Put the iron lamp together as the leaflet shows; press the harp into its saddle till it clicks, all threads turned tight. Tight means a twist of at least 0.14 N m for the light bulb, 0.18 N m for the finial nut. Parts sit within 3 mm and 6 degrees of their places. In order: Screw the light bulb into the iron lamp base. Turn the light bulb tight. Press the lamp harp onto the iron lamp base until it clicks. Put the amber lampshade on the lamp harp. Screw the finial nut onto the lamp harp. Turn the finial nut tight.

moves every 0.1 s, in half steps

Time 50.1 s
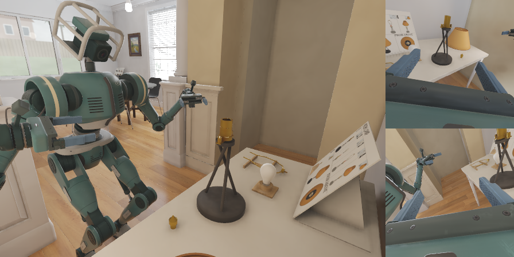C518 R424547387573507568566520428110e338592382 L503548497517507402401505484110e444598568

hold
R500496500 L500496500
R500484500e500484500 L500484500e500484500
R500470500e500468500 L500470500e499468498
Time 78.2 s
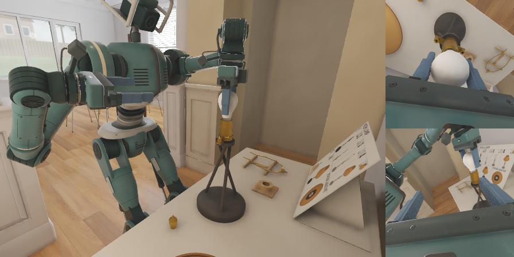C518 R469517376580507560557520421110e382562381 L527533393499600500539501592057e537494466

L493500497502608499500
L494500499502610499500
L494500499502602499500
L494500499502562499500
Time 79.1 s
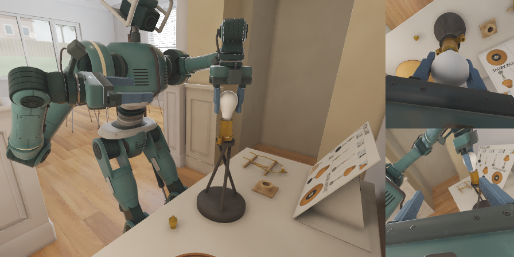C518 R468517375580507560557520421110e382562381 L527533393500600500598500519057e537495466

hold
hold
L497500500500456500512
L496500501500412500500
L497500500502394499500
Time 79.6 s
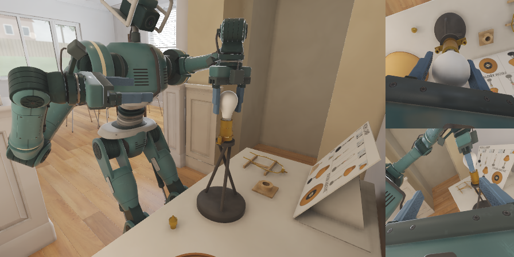C518 R468517376580507560557520421110e382562381 L526533393499600500587501548069e537494466

L500500500502394499500
L500500500499392498500
L500500500499392498500
L500498500500394500500
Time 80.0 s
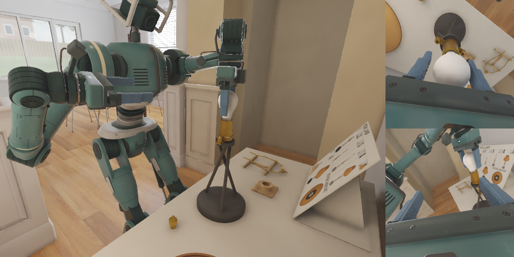C518 R468517376580507560557520421110e382562381 L526533393500600500527500596069e537494466

L500500500500394500500
L500500500500392500500
L500500500500392500500
L500500500499394498500
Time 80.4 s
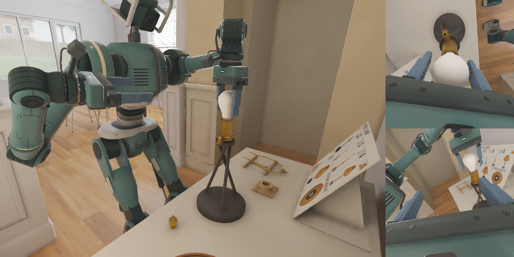C518 R468517376580507560557520421110e382562381 L526533393499600500450500586069e537493466

L500500500500394497500
L500500500500394500500
L500500500500394500500
L501500502500394500500
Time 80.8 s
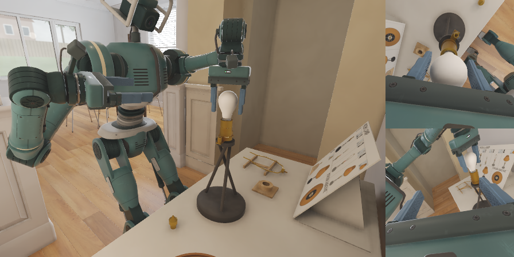C518 R468517375580507560557520421110e382562381 L526533393500600500403500524069e537492466

L500500500500394500500
L500500500500394500500
L500500500500392500500
L500500500500394497500
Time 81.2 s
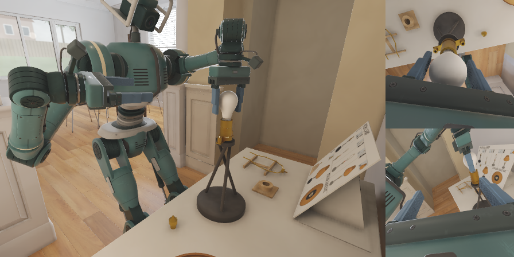C518 R468517375580507560557520421110e382562381 L526533393500600500415499448069e537491467

L500500500500394497500
L500500500500392500500
L500500500500392500500
L500500500500394500500
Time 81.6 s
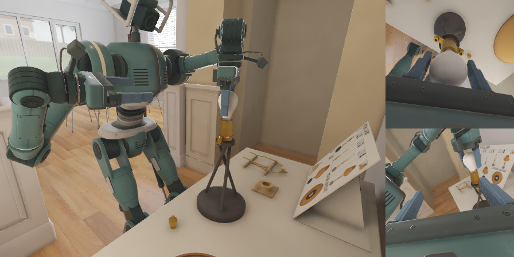C518 R468517376580507560557520421110e382562381 L526533393500600500478500403069e536490467

L500500500500394500500
L501500502500394500500
L501500502502400499500
L500500500502438499500
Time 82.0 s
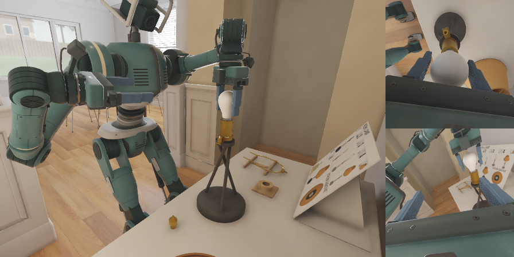C518 R468517376580507560557520421110e382562381 L526533393500600500552500414069e536489467

L499500498500478500500
hold
L500500500500500500500
hold
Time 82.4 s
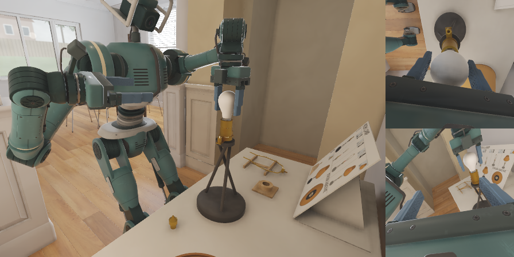C518 R468517376580507560557520421110e382562381 L526533393500600500560500420069e536489467

L500500500500508500485
L500500500500544500500
L500500500500584500500
L500500500500604500500
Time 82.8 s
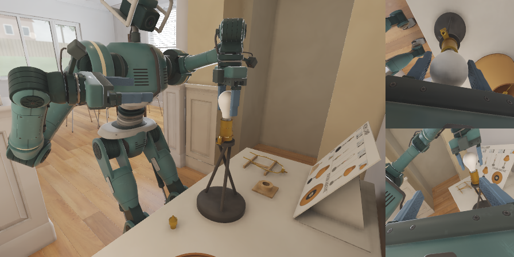C518 R468517375580507560557520421110e382562381 L526533393500600500523500403064e536489466

L500500500500608500500
L502500499498608501500
L502500496500610503500
L501500494500608500500
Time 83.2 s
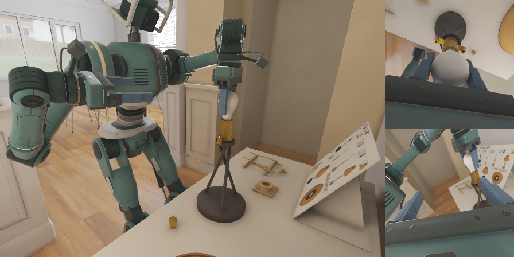C518 R468517376580507560557520421110e382562381 L526533394500600500445500416057e537491467

L501500494498608501500
L501502494498610501500
L499502496498610501500
L499502496500608503500
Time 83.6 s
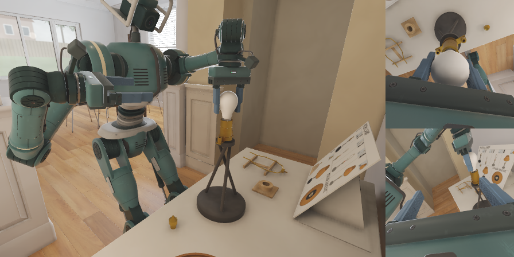C518 R468517376580507560557520421110e382562381 L527534394501600500402501481057e537492467

L498502494500608503500
L495502493500610503500
L497502495500608503500
L497502495501608502500
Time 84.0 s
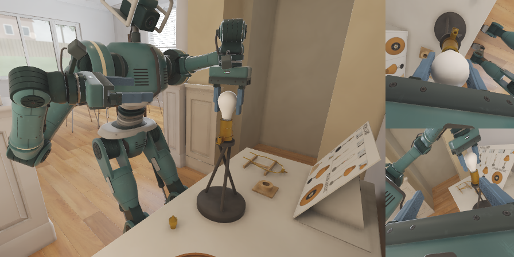C518 R468517376580507560557520421110e382562381 L527534394501600499413501549057e537493467

L495502496501604502500
L495502496501584502500
L495502496501566502500
L495500496501556502500
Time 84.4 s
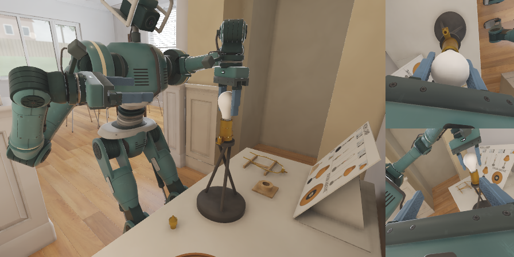C518 R468517376580507560557520421110e382562381 L527534394500600499464501593057e537493467

L492500496501554502500
L493500497501552502500
L493500497501552502500
L493500497503552500500
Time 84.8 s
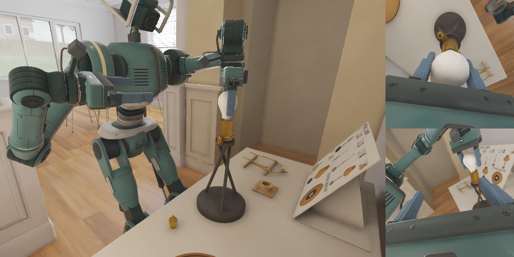C518 R469517376580507560557520421110e382562381 L527534394500600499503501600057e537494467

L493500497503552500500
L493500497503552500500
L493500497500552500500
L493500497500554500500
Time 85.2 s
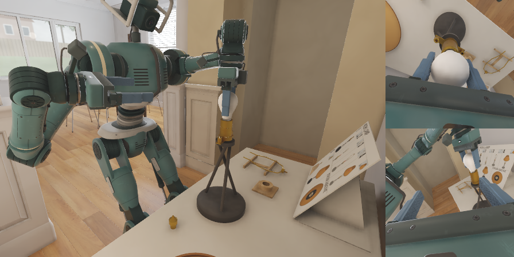C518 R469517376580507560557520421110e382562381 L527534393500600500540500592057e537494466

L493500497500552500500
L493500497500540500500
L496500498500526500500
L496500498500520500500
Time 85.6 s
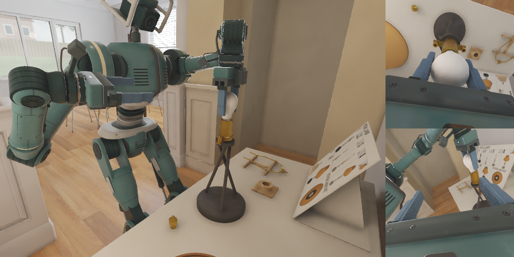C518 R468517376580507560557520421110e382562381 L527534394500600500561500579057e537494466

L496500498500520500500
L502500499500494500500
L500500497
hold
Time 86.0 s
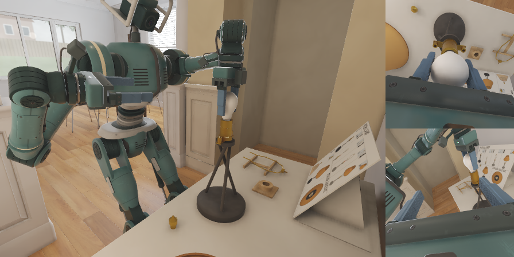C518 R468517376580507560557520421110e382562381 L527534394500600500562500579057e537494466

hold
hold
L499500496500508500500
L498500494500520500500
L498500494500526500500
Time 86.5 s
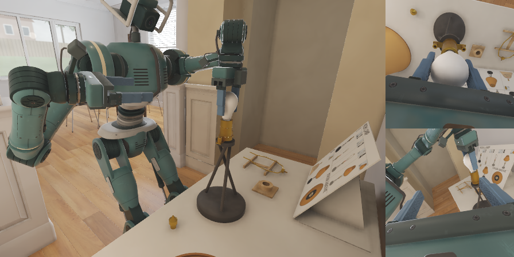C518 R468517376580507560557520421110e382562381 L527534394500600500568500573057e537494466

L497500495500526500500
L497500495500518500500
hold
hold
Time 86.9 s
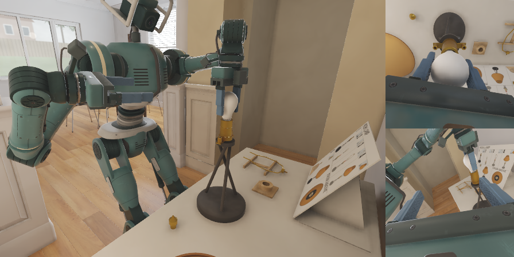C518 R468517376580507560557520421110e382562381 L527534394500600500574500567057e537494466

L499500498500500500500
hold
hold
hold
L500500500
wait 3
L500500500500500500516
hold
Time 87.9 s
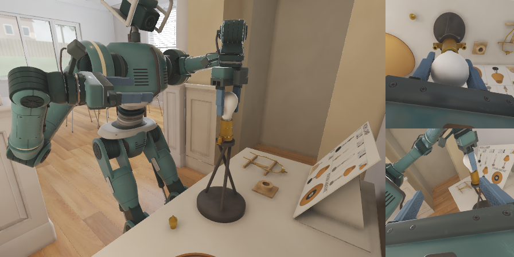C518 R468517375580507560557520421110e382562381 L527534394500600500574500567057e537494466

hold
hold
hold
hold
L498478497500502500527
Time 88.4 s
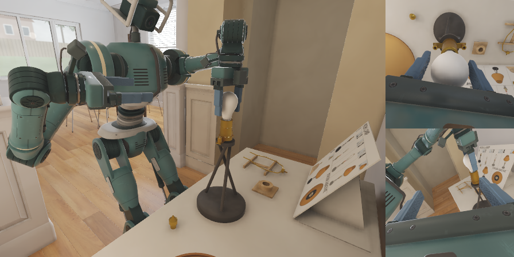C518 R468517375580507560557520421110e382562381 L527534394500600500574500567073e537494466

L498452497500500500500
L503434500500484500500
L509436506503466500500e485450503
L516452508504452502500e489458505
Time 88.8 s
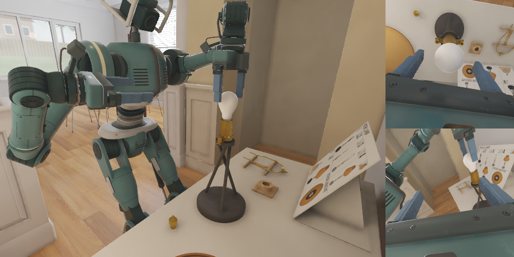C518 R468517376580507560557520421110e382562381 L527522394499600501566500575100e534487466

L518472512504442502500e497478507
L519492513505438504500
L519498513505438504500
L519500513506440501500
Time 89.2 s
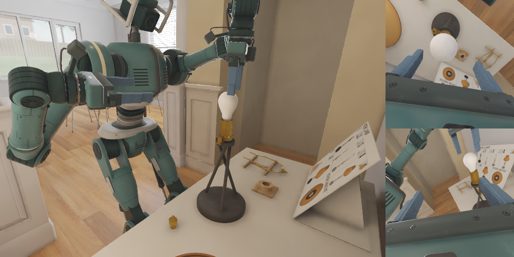C518 R468517375580507560557520421110e382562381 L531518397496600503527498596100e535484467

L519502513506438501500
L520502515507438500500
L520504515508440501500
L519504516507440500500
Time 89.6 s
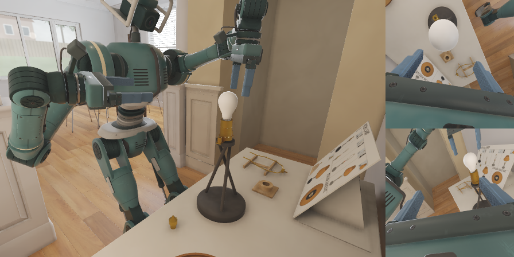C518 R468517376580507560557520421110e382562381 L535519399494600506487494599100e536484469

L520506518507438500500
L521508519509440499500e509488516
L522510521509438499500e510486517
L522510521509440499500e511494519
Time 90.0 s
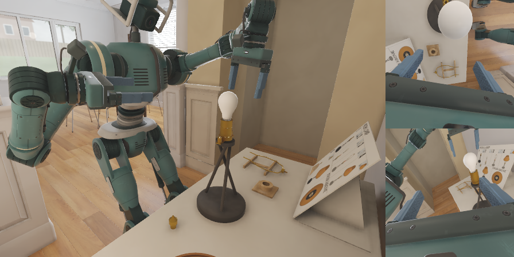C518 R468517375580507560557520421110e382562381 L540521404490599508440488579100e538483472

L523512523510440500500
L525514524510438497500
L524516527512440496500
L525520529512440496500
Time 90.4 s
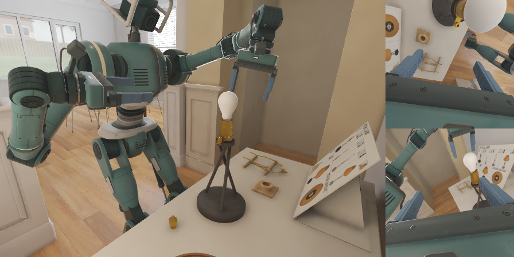C518 R468517375580507560557520421110e382562381 L545524409487599511411483544100e542483476

L526524530512440496500
L527528535512438496500
L529530538512440496500
L533538543514440495500
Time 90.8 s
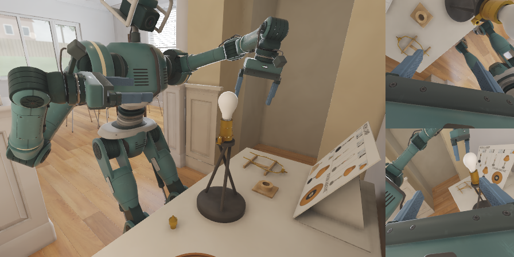C518 R468517375580507560557520421110e382562381 L550529415484598512401483504100e546486482

L534544547515442497500
L538556557515442497500
L540564563514446495500
L539572568511454495500
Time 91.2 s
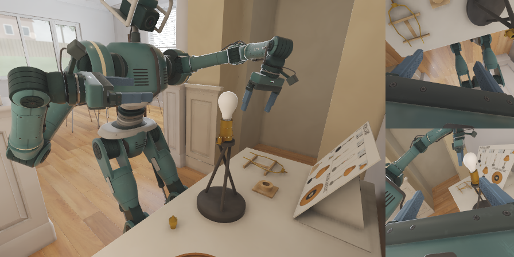C518 R468517375580507560557520421110e382562381 L559541428480597515411489456100e552490492

L536574568509464496500e522522558
L535576566508474497500
L533578565506480498500
L532578566504484499500
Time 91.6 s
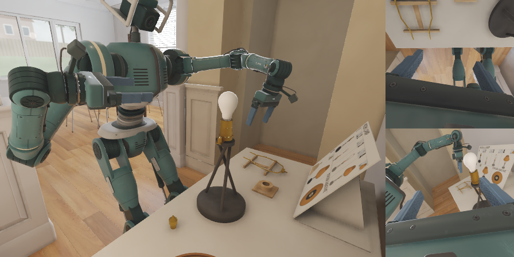C518 R468517375580507560557520421110e382562381 L567558442479596517423494437100e556496504

L533578567503486498500
L532578566503486498500
L532578563504486499500
L532578566506486498500
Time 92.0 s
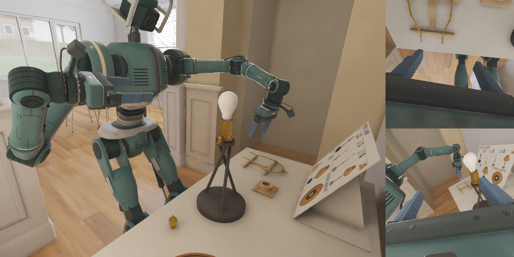C518 R468517375580507560557520421110e382562381 L574575456477596517430496428100e557504514

L532578566505486497500
L523578557503488498500
L514580547502490499500
L503568532
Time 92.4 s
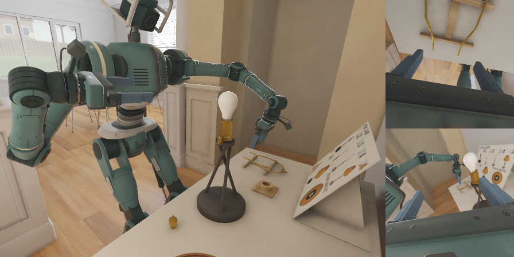C518 R468517376580507560557520421110e382562381 L579592469477596518437499422100e557511519

L496550518
L495526506
hold
hold
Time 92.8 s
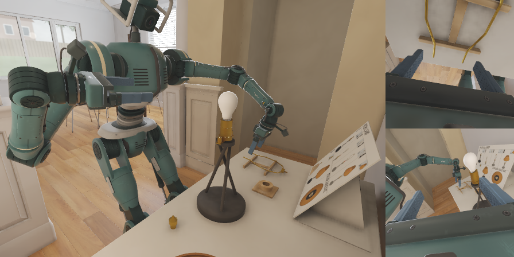C518 R468517375580507560557520421110e382562381 L578599471477596517438499422100e557514520

hold
hold
L497516502
L493534505
L490544507502500499500
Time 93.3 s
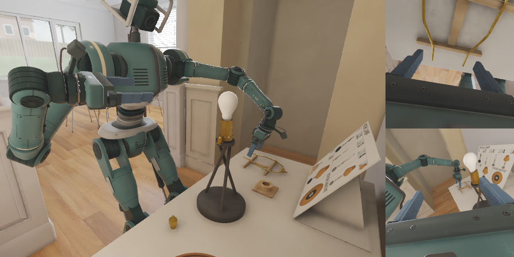C518 R468517375580507560557520421110e382562381 L577604472477596517438500422100e557516520

L490544507
L490538507
L492528506
L495516503
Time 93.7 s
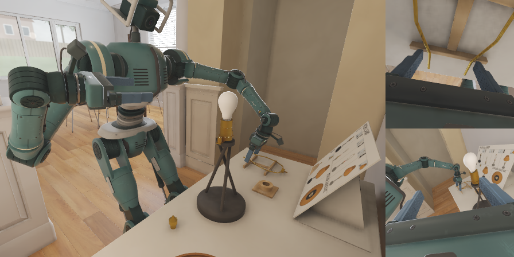C518 R468517376580507560557520421110e382562381 L575611473478596518438500422100e556520519

hold
hold
hold
L500500500499500498473
hold
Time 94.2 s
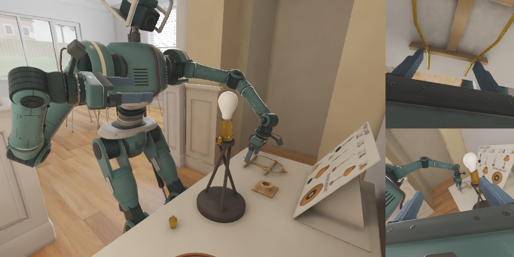C518 R468517375580507560557520421110e382562381 L575611473478596518438500422094e556520519

hold
hold
hold
hold
L502500499500500500492
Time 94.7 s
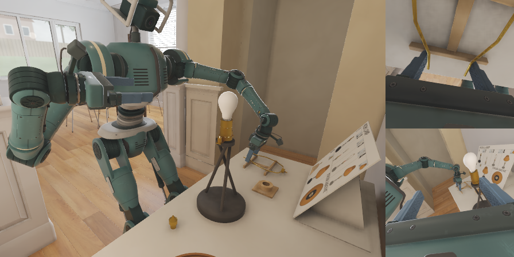C518 R468517375580507560557520421110e382562381 L575611473478596518438500422080e556520519

hold
hold
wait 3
L497480500
L496456498499498498500
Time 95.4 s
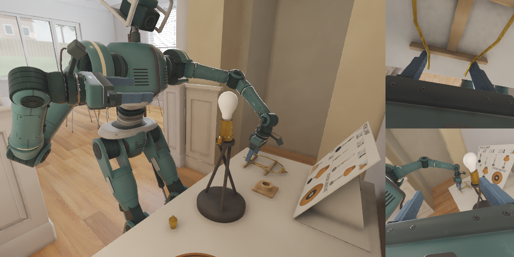C518 R468517375580507560557520421110e382562381 L575610473478596518438500422080e556519520

L488436484495498489500
L476426470492496481500
L462428456486494473500
L454438449481494467500
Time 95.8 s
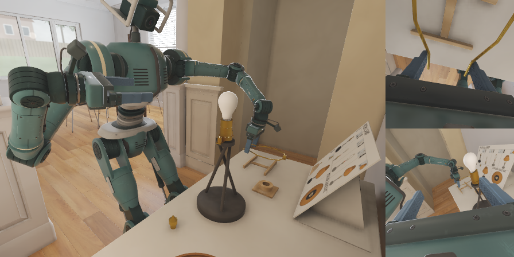C518 R468517375580507560557520421110e382562381 L570595467491599511441504420080e557510527

L452444446479494463500
L453444445480492465500
L451442444480492465500e502470482
L451440444479494463500
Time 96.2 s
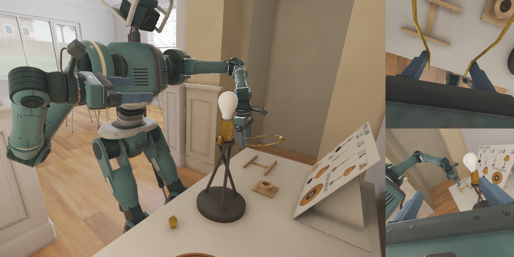C518 R468517376580507560557520421110e382562381 L560583455519598497447507416080e557504527

L452440446477494465500
L451440444476494466500
L450440443476494466500
L451440441476496466500e498480428
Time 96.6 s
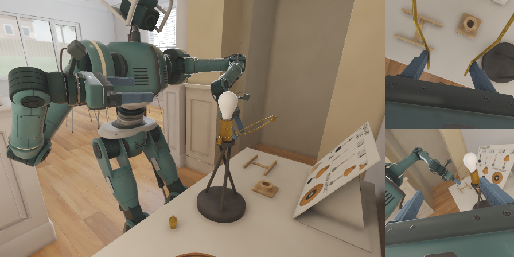C518 R468517376580507560557520421110e382562381 L549570444544588482452506412080e557500517

L453442445476498466500e493480421
L452444443476500466500e486484412
L452446443474502467500e482488409
L453448445476504466500e476488407
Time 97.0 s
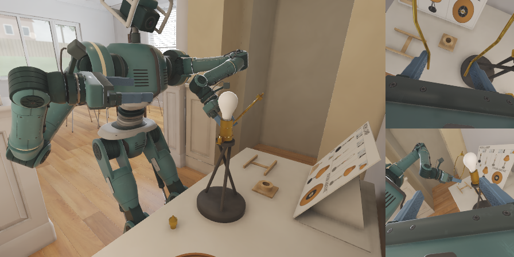C518 R468517376580507560557520421110e382562381 L540559433562572469454502411080e555496499

L453452447476506466500e462470402
L452454446477508465500e446450396
L453454445477510465500e430442398
L458458444479510466500e421442406
